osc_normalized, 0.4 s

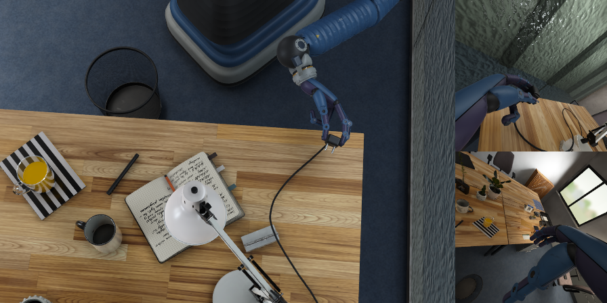R 628 84 1368, 0 0 -100, 100 0 0, 116, tips 15 -27 139, 23 111 142, 6 111 142, -11 111 137. L 378 757 873, 78 62 -12, 63 -76 16, 30, tips 16 -64 138, 25 -109 142, 7 -109 142, -9 -23 72. Camera 927 1189 2709, -18 -28 -94, -77 64 -5

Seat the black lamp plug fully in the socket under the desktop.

[0.000, 0.000, 0.000, 0.000, 0.000, 0.000, -1.00, 0.000, 0.000, 0.000, 0.000, 0.000, 0.000, 0.000, 0.000, 0.000, 0.000, 0.000, 0.000, -0.285, -0.373, -0.273, 0.171, -0.039, 0.369, 0.75, 0.000, 0.000, 0.000, 0.000, 0.000, 0.000, 0.000, 0.000, 0.000, 0.000, 0.000, 0.000]
